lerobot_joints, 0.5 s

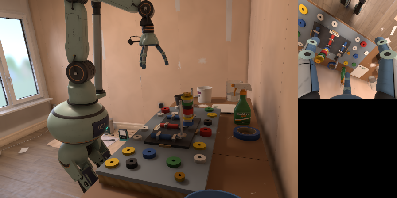R joints -16 -7 114 -3 65 -73, 334 93 1118, 0 0 -100, 0 100 0, 142, tips 0 -82 147, 71 41 147, -71 41 147. Torso joints 263. Base. Camera 712 -818 1196, -39 88 -25, 92 38 -8
{"j1.pos": -16.0, "j2.pos": -7.2, "j3.pos": 114.0, "j4.pos": -2.6, "j5.pos": 65.1, "j6.pos": -73.0, "grip.pos": 100, "thumb_x.pos": 0.0, "thumb_y.pos": -81.8, "thumb_z.pos": 146.7, "index_x.pos": 70.7, "index_y.pos": 40.8, "index_z.pos": 146.7, "middle_x.pos": -70.7, "middle_y.pos": 40.7, "middle_z.pos": 146.7, "t1.pos": 263.2, "forward.pos": 0.0, "left.pos": 0.0, "turn_left.pos": 0.0}

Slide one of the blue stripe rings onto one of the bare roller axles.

{"j1.pos": -9.7, "j2.pos": -5.8, "j3.pos": 116.1, "j4.pos": -1.6, "j5.pos": 61.3, "j6.pos": -79.6, "grip.pos": 86, "thumb_x.pos": 0.0, "thumb_y.pos": -68.5, "thumb_z.pos": 146.1, "index_x.pos": 59.0, "index_y.pos": 34.2, "index_z.pos": 146.2, "middle_x.pos": -59.0, "middle_y.pos": 34.2, "middle_z.pos": 146.2, "t1.pos": 263.2, "forward.pos": -0.5, "left.pos": 0.2, "turn_left.pos": -0.1}
